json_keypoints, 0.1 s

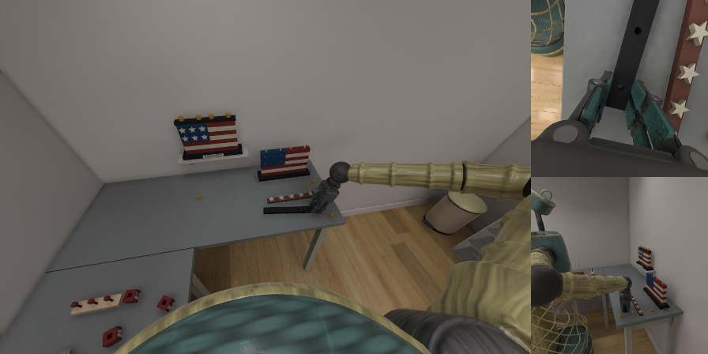R 589 -362 28, 4 23 -97, 98 -17 0, 30. Base. Head -12 44. Camera 131 -18 727, 71 -15 -69, -20 -98 0
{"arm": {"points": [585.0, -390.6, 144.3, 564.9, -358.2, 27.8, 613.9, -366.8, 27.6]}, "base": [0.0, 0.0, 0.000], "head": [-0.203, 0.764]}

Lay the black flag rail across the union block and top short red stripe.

{"arm": {"points": [584.5, -390.0, 150.8, 569.0, -358.5, 34.3, 608.6, -365.4, 34.1]}, "base": [-0.1, 0.0, 0.000]}
